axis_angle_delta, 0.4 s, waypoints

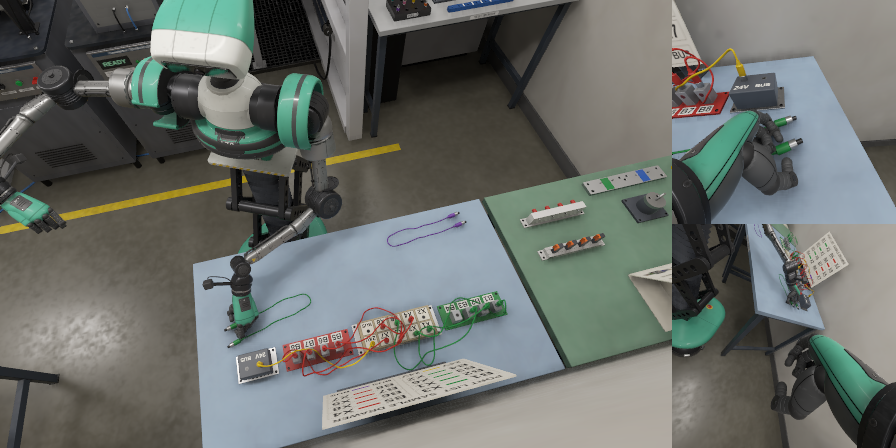R 387 -499 1082, 10 -1 -100, 18 98 1, 15, tips 17 26 107, 17 68 108, 6 43 74, -10 40 66, -21 39 59. L 530 56 847, 33 -37 -87, -75 -66 -1, 15, tips 18 -26 106, 17 -68 108, 6 -43 74, -10 -40 66, -21 -39 60. Base. Camera 701 467 2021, -46 -13 -88, -21 98 -3

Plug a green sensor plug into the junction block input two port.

right position: 0.0 0.0 0.0; index: 0.0 0.0 0.0; ring: 0.0 0.0 0.0; little: 0.0 0.0 0.0
left position: 0.0 0.0 -0.1; rotation: 0.56 0.83 0.02 0.1; gripper: 0.7; thumb: 0.0 -0.4 0.0; index: 0.1 0.8 0.0; middle: 0.0 0.0 0.0; ring: 0.0 0.0 0.0; little: 0.1 0.0 0.0
